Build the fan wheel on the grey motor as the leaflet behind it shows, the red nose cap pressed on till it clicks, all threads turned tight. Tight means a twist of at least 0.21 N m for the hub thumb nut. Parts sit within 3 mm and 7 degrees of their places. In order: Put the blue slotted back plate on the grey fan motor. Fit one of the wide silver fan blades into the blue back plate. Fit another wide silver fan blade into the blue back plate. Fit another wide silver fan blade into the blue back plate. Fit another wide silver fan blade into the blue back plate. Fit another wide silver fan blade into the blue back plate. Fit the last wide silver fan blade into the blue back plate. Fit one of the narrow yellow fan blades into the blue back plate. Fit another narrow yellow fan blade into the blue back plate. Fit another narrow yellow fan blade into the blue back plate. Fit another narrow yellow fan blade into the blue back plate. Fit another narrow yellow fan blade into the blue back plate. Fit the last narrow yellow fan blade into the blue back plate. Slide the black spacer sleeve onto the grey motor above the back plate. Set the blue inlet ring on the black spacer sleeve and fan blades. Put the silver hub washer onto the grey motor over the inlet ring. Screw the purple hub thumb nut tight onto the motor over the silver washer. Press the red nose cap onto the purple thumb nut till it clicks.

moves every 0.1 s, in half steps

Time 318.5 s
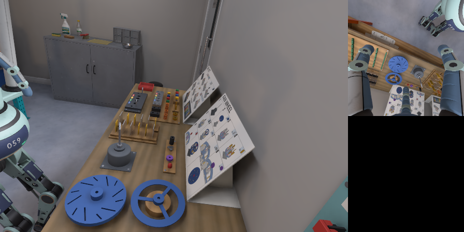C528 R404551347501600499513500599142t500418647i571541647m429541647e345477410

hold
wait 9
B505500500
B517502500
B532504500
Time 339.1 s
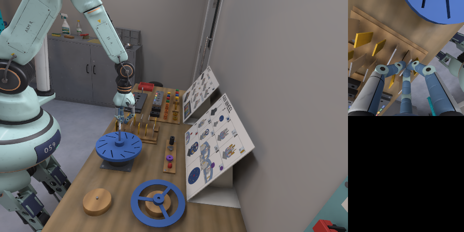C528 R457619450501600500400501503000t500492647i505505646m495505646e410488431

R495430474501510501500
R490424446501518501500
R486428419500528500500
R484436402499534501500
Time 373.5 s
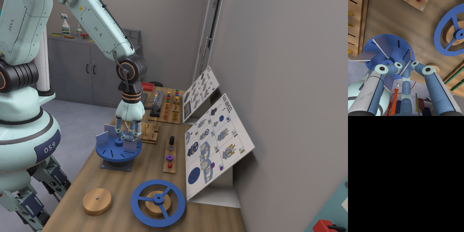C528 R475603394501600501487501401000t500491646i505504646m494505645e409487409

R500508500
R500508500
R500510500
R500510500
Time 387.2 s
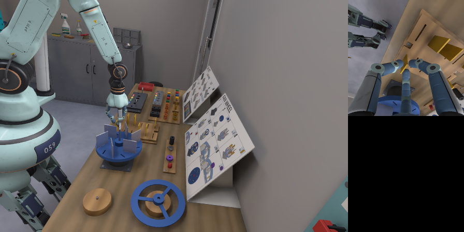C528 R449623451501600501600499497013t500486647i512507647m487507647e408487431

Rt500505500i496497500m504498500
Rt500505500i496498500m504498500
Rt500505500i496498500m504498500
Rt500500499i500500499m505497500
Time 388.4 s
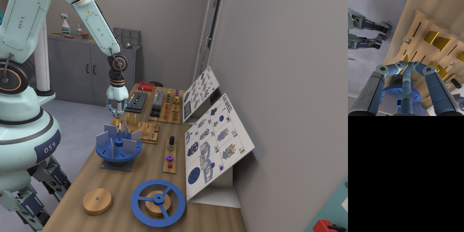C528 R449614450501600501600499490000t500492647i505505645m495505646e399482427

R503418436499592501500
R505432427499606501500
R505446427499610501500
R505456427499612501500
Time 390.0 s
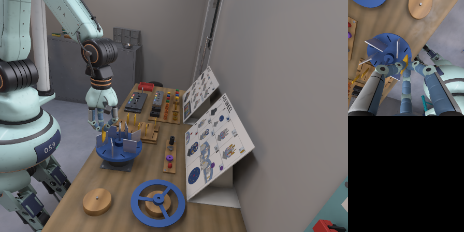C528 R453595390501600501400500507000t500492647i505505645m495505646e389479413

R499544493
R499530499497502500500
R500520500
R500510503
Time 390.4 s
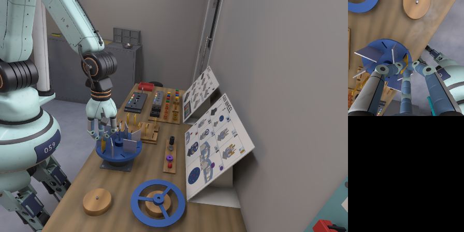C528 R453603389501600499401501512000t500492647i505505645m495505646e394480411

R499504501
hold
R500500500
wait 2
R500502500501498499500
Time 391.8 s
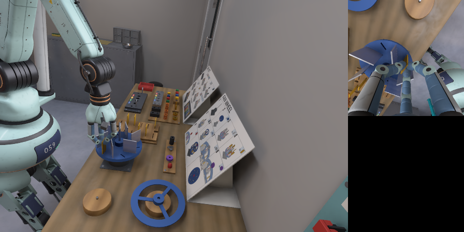C528 R453607389503600499401503510000t500492647i505505645m495505646e396481410

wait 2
Rt500517491i482488487m518488486
R500500500t500506497i493496496m507496496
Rt500499500i501500500m499500500
R499500499t500497500i503502500m497501500
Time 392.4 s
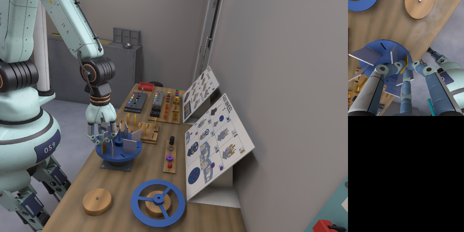C528 R453607389503600499401503510002t500490647i506506646m493506647e396481410

R497498497t500495500i504502500m496502500
R497496497t500492499i506502500m493503500
R499486499i506502501m493503500
R500470500500498500500t500496500i505501501m495502500
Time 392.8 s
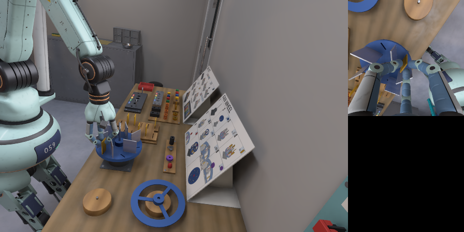C528 R452605388503600499401503510016t500482646i512508646m487509646e394480411

R501448504500490500500
R505430514500478500500t500501500i502500500m499500500
R515434536499448501500t500501500
R523452553499420501500
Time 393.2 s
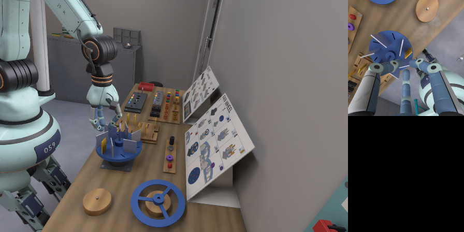C528 R454591394503600499402503481018t500483647i514508646m486509646e386478414

R528470567499402501500
R529488571499392501500
R529500574500390503500
R529508574500388503500
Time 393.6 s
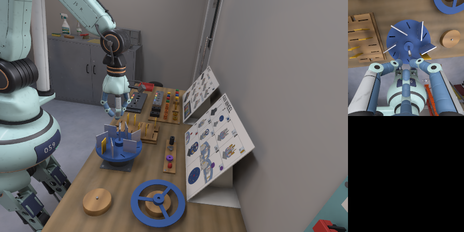C528 R461589410502600499446500416018t500483647i515508646m486509646e387478417

R531516573501388501500
R529522574501388501500
R529528574500388500500
R529532574503388500500
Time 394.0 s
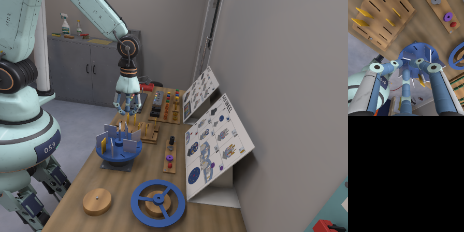C528 R467594426501600499528499404018t500483647i515508646m486509646e395480420

R529536574503388500500
R528542573500390500500
R529550571500390500500
R528560570503394500500
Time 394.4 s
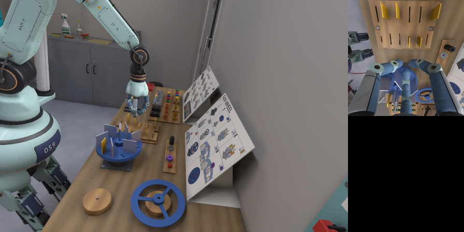C528 R473604442501600500590499457018t500483647i515508646m486509646e406485425

R523570559503410500500
R517572544503434500500
R509564524500462500500
R501550507
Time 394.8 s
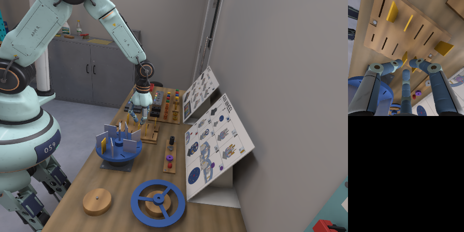C528 R476619451500600500600500498018t500483647i515508646m486509646e418493431

R499536499
R500524497
hold
R500502500
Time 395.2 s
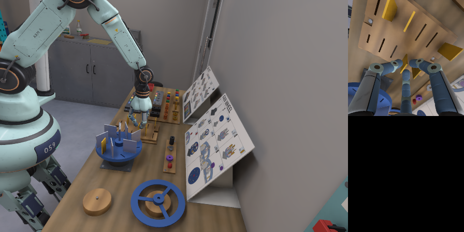C528 R477623450501600500600499497018t500483647i515508646m486509646e421496432

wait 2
R499500501t500505500i496498500m504497500
R499502501
Rt500505500i496498500
Rt500505500i496497500m504497500
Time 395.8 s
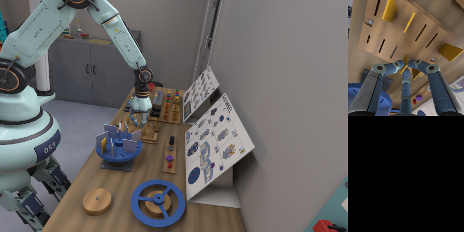C528 R476623451501600500600499497010t500488647i511507646m489506646e421496432

Rt500505500i496498500m504498500
Rt500501500i496497500m504498500
Rt500505497i495497497m505497497
Rt500513492i486491490m514491490
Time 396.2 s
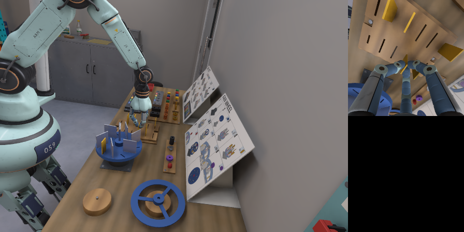C528 R476623451501600500600499497005t500489648i509506647m492506647e421496432

Rt500521487i479486482m521486482
R500498500t500521487i478486482m522486482
R500488500
R500472500
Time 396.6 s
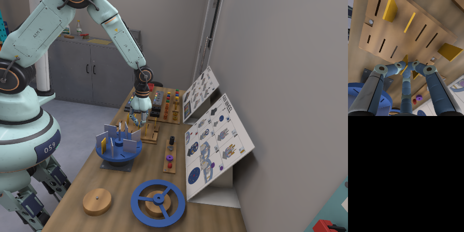C528 R476622451500600500600500497000t500491646i505505644m495505644e421495432

R500446494500506500500
R499424484500516500500
R498412463500536500500
R496410440500558500500
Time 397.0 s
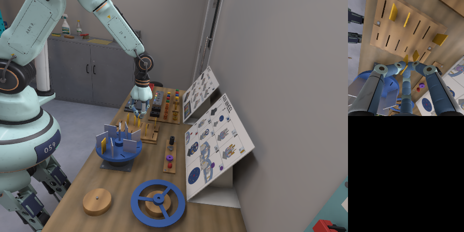C528 R476607446501600500599499483000t500492646i505505644m495505644e412489428

R495420422500578500500
R494430409500590500500
R492442399500598500500
R491450395499604501500
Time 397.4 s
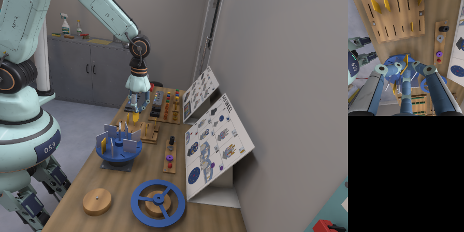C528 R475591427502600501567500426000t500492646i505505644m495505644e401482420

R493462394499606501500
R493472394499606501500
R491484392499608501500
R491496395497604500500
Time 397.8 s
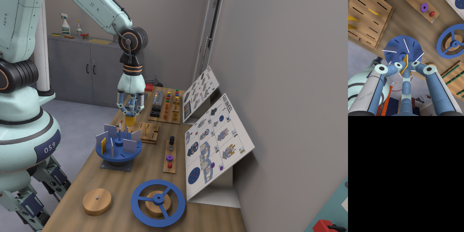C528 R473585403501600501492501400000t500492646i505505644m495505644e397481415

R492516408497590500500
R495534428499572499500
R498554458499544499500
R499564482499518501500
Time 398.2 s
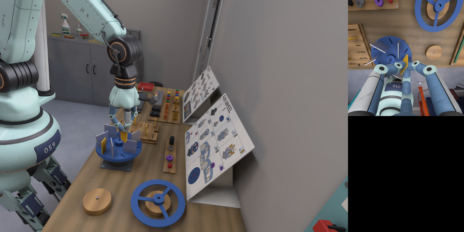C528 R471591387502600500442501418000t500492646i505505644m495505644e400483410

R499558496499504501500
R500544500
R500528503
R499520501
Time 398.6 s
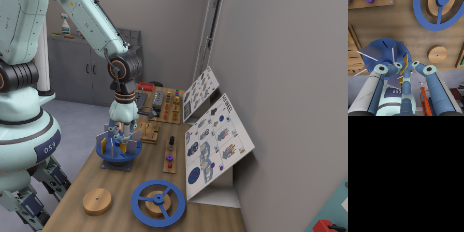C528 R471601387501600500441501420000t500492646i505505644m495505644e406486408

R500510500
hold
hold
R500500500
R500504500501500499500
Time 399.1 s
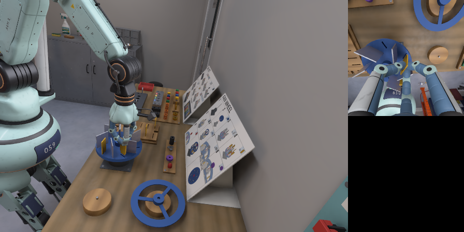C528 R471603387501600500441501419000t500492646i505505644m495505644e406486408

R500510500
R500510500501500499500
R501508501
R500508500
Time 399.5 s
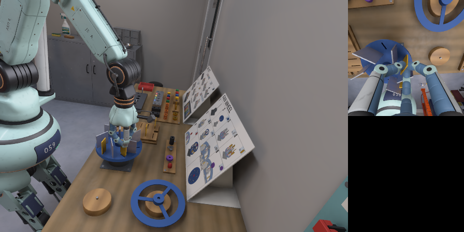C528 R472605387502600501441502420000t500492646i505505644m495505644e407486407

R500510500
R500512500
R500512500
R500508500
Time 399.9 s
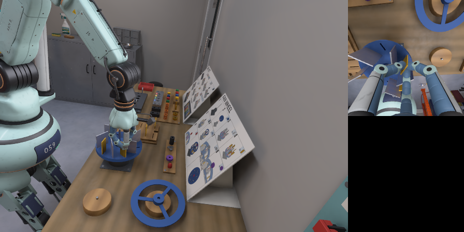C528 R472607387502600501441502420000t500492646i505505644m495505644e408487407

R500506500
R500504500
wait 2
Rt500510495i489493493m511493493
R500500500t500499500i499500500m501500500
Rt500498500i502501500m498501500
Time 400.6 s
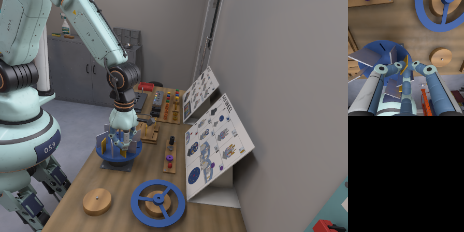C528 R472608387502600501441502420001t500491646i506505645m494505645e409487407

Rt500496500i503502500m497502500
R500500497t500494500i505502500m495502500
R502496496t500494500i506502501m494502501
R502486496i506502501
